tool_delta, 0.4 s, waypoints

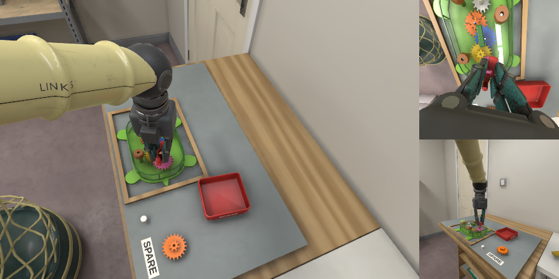R -87 490 319, 1 100 0, 100 -1 -8, 17. Camera 594, 5 81 58, 100 -6 0

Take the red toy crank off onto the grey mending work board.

R428534491501499500483
